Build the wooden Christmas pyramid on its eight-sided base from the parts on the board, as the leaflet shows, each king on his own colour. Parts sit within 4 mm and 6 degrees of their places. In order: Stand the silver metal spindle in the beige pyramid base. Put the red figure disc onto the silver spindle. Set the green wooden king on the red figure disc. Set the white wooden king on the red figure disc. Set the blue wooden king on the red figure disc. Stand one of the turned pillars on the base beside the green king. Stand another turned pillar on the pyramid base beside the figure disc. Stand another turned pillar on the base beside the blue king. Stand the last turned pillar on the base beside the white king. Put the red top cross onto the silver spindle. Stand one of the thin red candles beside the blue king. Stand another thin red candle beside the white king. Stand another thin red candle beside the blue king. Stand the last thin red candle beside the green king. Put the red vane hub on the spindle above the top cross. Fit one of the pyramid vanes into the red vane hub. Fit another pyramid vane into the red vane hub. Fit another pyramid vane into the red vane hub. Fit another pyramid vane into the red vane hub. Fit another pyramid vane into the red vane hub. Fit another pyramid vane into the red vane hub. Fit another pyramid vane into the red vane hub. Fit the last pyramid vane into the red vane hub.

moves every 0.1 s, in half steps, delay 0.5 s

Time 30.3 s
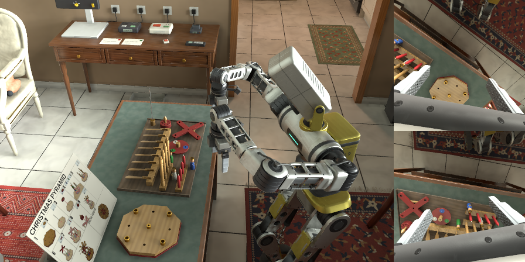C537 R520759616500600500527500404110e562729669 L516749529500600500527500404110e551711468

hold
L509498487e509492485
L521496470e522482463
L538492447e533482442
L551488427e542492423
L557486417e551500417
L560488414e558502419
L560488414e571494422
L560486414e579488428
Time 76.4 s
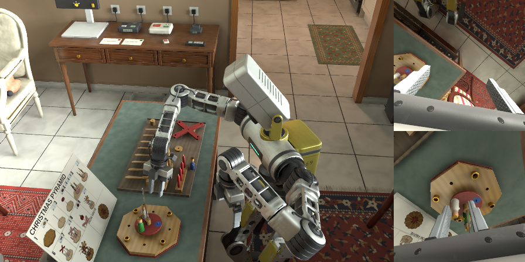C537 R454792531487596473591501459037e478726614 L520741459500600500530500405110e565714410

R542502613495424495500
R531502620497424495500
R522502625497422495500e554504534
R518506626499424494500
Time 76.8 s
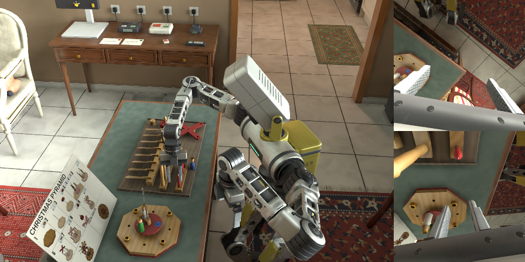C537 R471792547502594467600501509037e492729636 L520741459500600500530500405110e565715410

R517524615499430494500
R519542596499442494500
R517550558501464496500
R512550524502486500500
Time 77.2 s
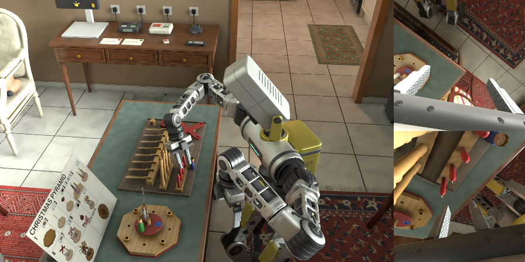C537 R482792574525592472574501567037e508733650 L520741459500600500530500405110e565715410

R506530507
R502510501
hold
R500500500
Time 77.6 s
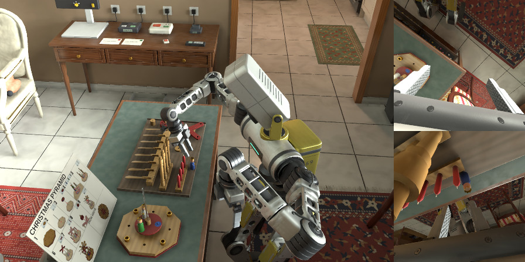C537 R486797599540591486531501595037e517734654 L520741459500600500530500405110e565714410

R498496500
R494476501
R492460502501504506500
R497472503507520519500
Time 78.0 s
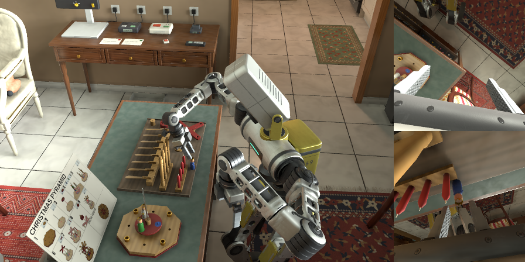C537 R488803602541591489525500597037e517735655 L520741459500600500530500405110e565714410

R502496501511532528500
R506522500507522521500
R506538499502508508500
R502530500500502502500
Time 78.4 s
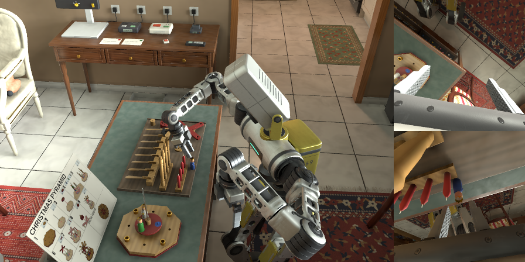C537 R488801602541591489525500597037e518735655 L520741459500600500530500405110e565714410

hold
hold
hold
R501514498
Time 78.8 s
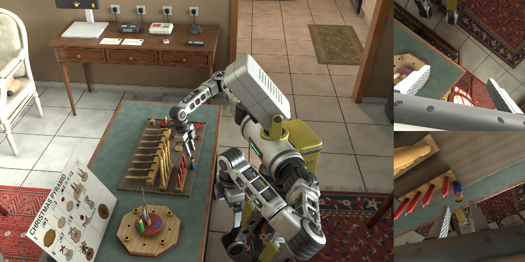C537 R488801602524597489541500591037e525735658 L520741459500600500530500405110e565714410

R503528497
R506534499
R504534499
R503530497
R503524497
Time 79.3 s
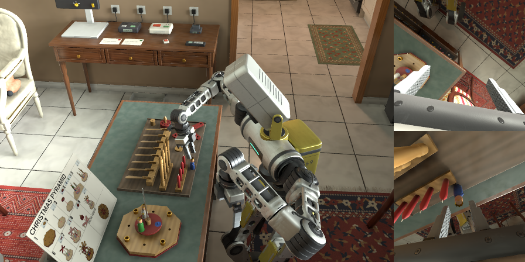C537 R488804602523597489541500591037e525735657 L520741459500600500530500405110e565714410

R502516500
hold
hold
R500498500500500500463
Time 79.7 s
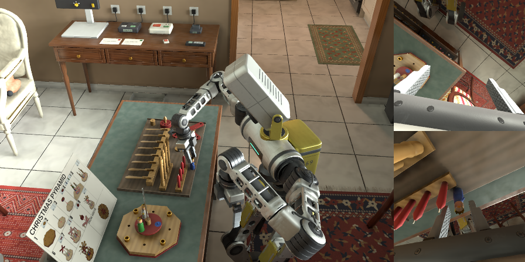C537 R489810601524597489541500591037e524735657 L520741459500600500530500405110e565714410

hold
hold
hold
hold
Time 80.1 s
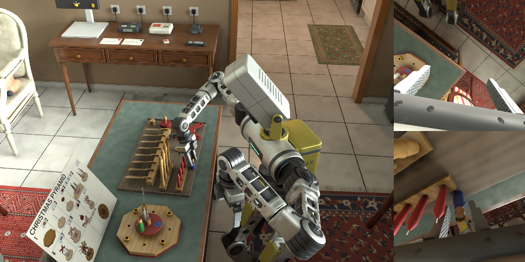C537 R489814601523597489541500591037e522735657 L520741459500600500530500405110e565714410

hold
R500476500
R500450498500502500500
R500430484500510500500
R500422461500522500500
R498440422500536498500
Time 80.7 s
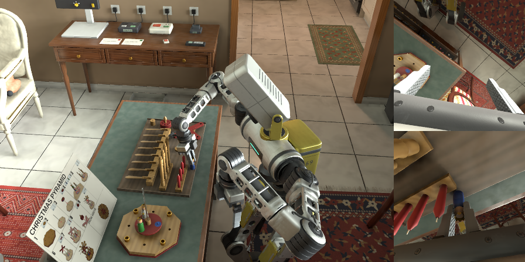C537 R489814601523597489541500591017e523735657 L520741459500600500530500405110e565714410

R498468387500548498500
R498486372500554498500e408488458 Le502500500
R496490371500554500500
R487490371498554500500
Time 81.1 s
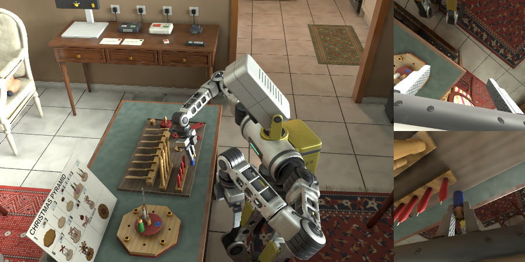C537 R489807601523597489543500590017e525735657 L520741459500600500530500405110e565714410

R479494371498556500500
R466494375498556500500
R454494380498556500500e420480399
R443492384498556500500
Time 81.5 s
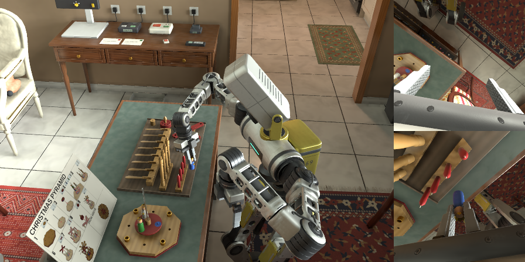C537 R489795578518597482571499570017e511734652 L520741459500600500530500405110e565714410

R432492389498556500500
R423494394498556500500
R418494399499554502500
R417496404500552502500
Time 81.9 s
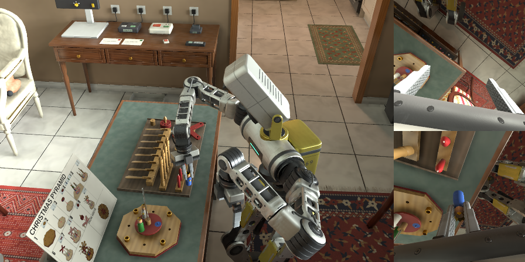C537 R484793550509597477594500535017e490730634 L520741459500600500530500405110e565714410

R423504410500548502500e483498401
R447522439499534502500e491508432
R472536472499516502500e496518468
R486528493498506500500e498510486
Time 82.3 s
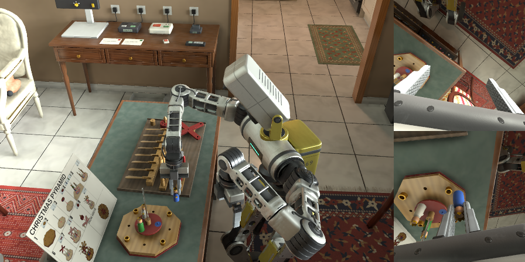C537 R470792526499597474600499494017e477727611 L520741459500600500530500405110e565714410

Re500504498
hold
R500500500
R500504500
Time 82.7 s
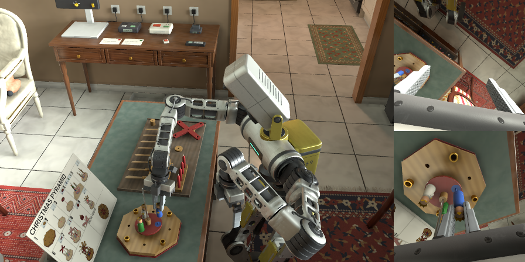C537 R455793508490597477592500461017e473728591 L520741458500600500530500405110e565714410

R498514500
R499526502
R500524502
R500518500
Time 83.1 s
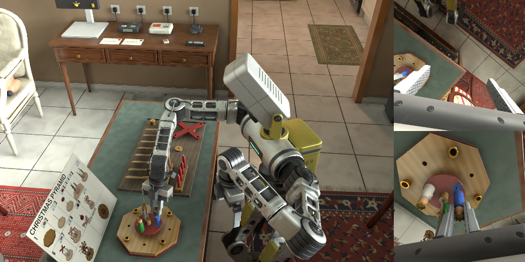C537 R454796507490597476591500459017e473729590 L520741459500600500530500405110e566713410

R500516500
R500516500
hold
hold
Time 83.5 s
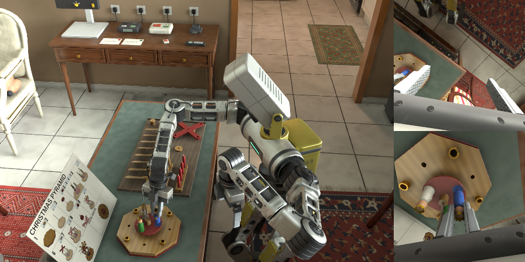C537 R454800507490597476591500459017e473731589 L520741459500600500530500405110e566713410

hold
R500502500502500500517
hold
R500500500
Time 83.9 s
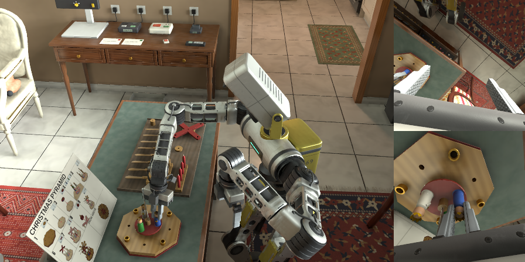C537 R454803507490597476591500459017e472733589 L520741459500600500530500405110e566713410

hold
hold
hold
hold
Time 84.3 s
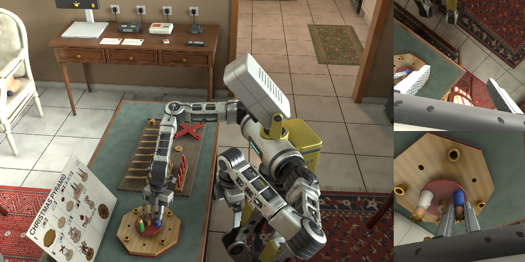C537 R454804507490597477591500459032e472733589 L520741459500600500530500405110e566713410

R501480506
R503458512
R506442523500498500500
R507438542500494500500e506464546
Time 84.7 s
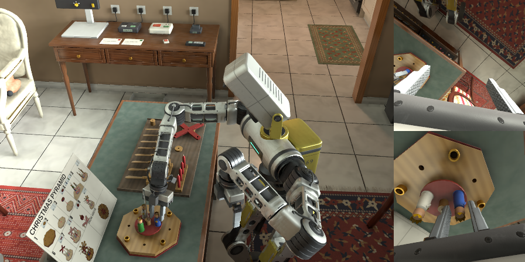C537 R454804507490597477591500459034e472733589 L520741459500600500530500405110e566713410

R503442569502486500500e512468571
R502452595504478499500e521474588
R501460607504474499500
R500460612506472499500
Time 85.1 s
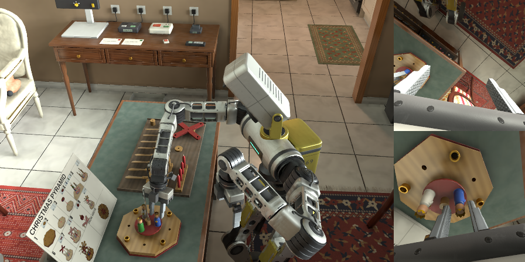C537 R454799508490597477591500459034e473731590 L520741459500600500530500405110e566713410

R500460612506472499500
R499460610506472499500
R499460610506472499500
R501464609506474499500e551494569
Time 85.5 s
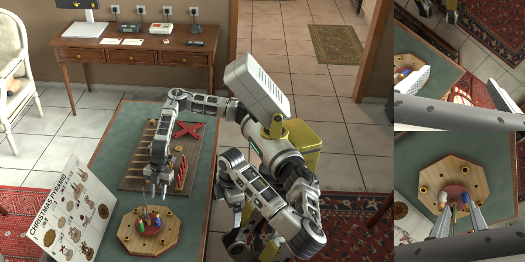C537 R455788520491597477594500466034e475724605 L520741459500600500530500405110e566713410

R501486601506476499500
R501510584504478499500
R500530549504486499500
R500538515502494500500
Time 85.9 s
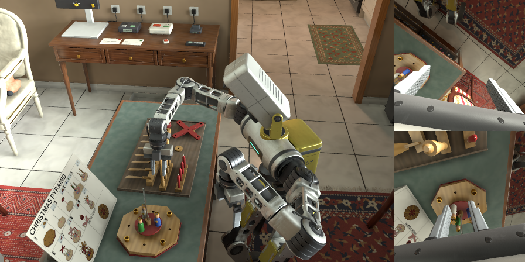C537 R455778547497598479599501489034e484723625 L520741459500600500530500405110e566713410

R500526498
hold
R500502500
hold
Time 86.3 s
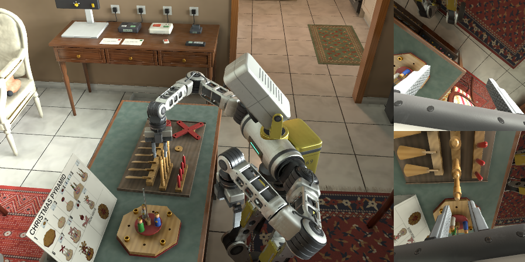C537 R455774566501598482600500505034e495724639 L520741459500600500530500405110e566713410

R500502500
R500512498
R497526497
R497530495
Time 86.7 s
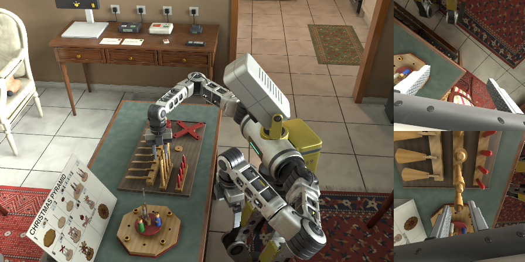C537 R455780570502598482600500510034e495726639 L520741459500600500530500405110e566713410

R499526496
R501514498
hold
hold
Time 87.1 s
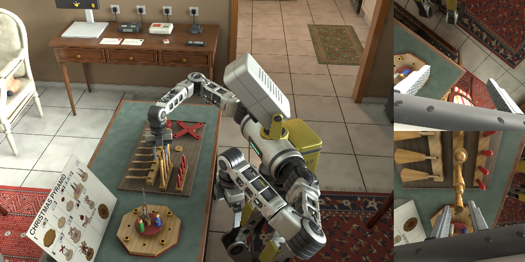C537 R455781570502598483600500510034e495727639 L520741459500600500530500405110e566713410

R500500500500500500466
hold
hold
hold
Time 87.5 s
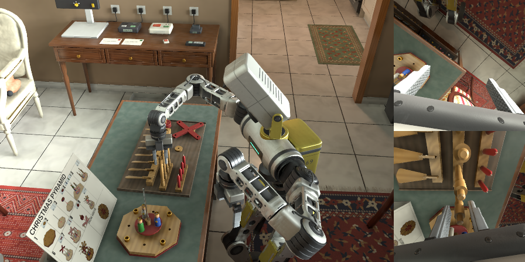C537 R455786569502598483600500510034e494728639 L520741459500600500530500405110e566713410

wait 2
R500478500
R500456494
R507444469
R514444441500502500500e473470466
R521450414500506500500e462462448
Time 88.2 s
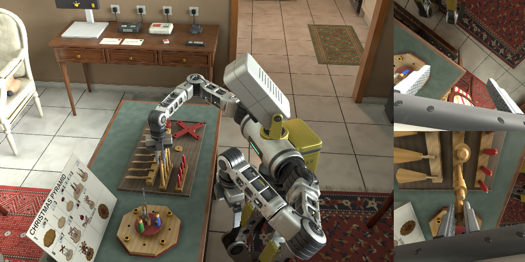C537 R455786569502598483600500510017e494728639 L520741459500600500530500405110e566713410

R525458398500506500500
R524460393500506500500
R518460392500506500500
R509460390500506500500
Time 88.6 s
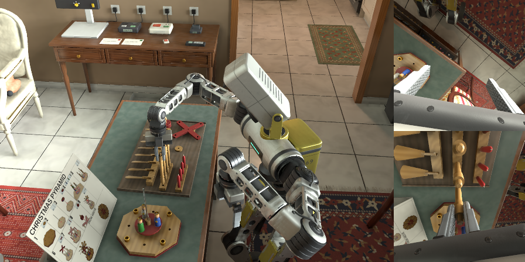C537 R455780568501598482600500510017e493726637 L520741459500600500530500405110e566713410

R497458391498506500500e472466400
R483458393498506500500e479470396
R471458394498506500500e487476392
R459460397498504500500e494480388
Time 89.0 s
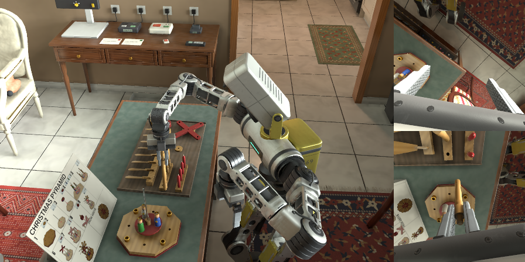C537 R461768545501599483600500505017e484718623 L520741459500600500530500405110e566713410

R450462403500504500500e504486387
R449474414500506500500e511494390
R449486422499506502500
R451510432499506502500
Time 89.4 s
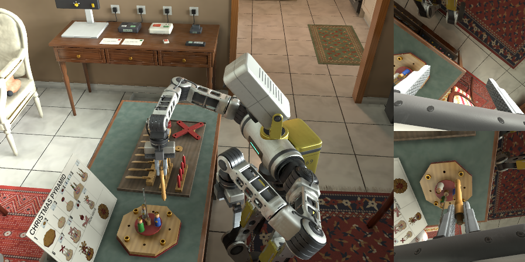C537 R460759522500599483600500501017e477712601 L520741459500600500530500405110e566713410

R461550444
R472586462500504502500
R483604484
R494598500e487542512
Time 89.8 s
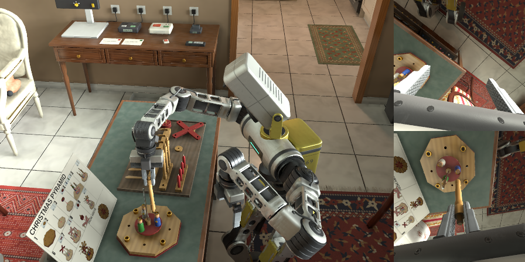C537 R452752502501599483600499497017e477709575 L520741459500600500530500405110e566713410

R499574502e491528513
R499544502
R500520500
hold
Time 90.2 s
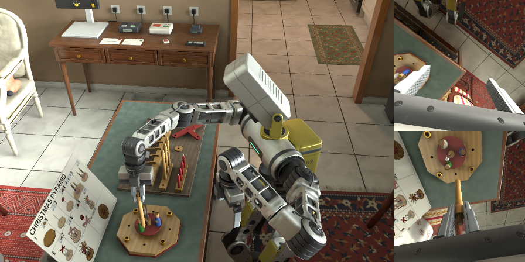C537 R442760487500599483600499493017e480716558 L520741459500600500530500405110e566713410

hold
hold
hold
R500514500
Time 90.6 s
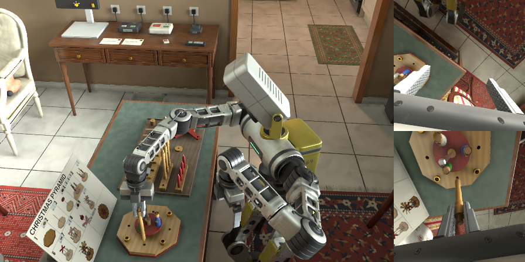C537 R442777487499599483600500493017e478723559 L520741459500600500530500405110e566713410

R500526502498500500500
R499526502
R498518500
R500514500
R500514500
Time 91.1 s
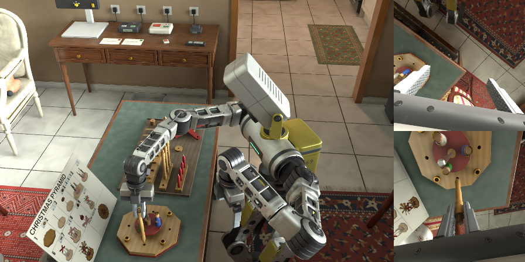C537 R442777487499599483600500493017e478723559 L520741459500600500530500405110e566713410

R500516500
R500518500
R500512500
hold
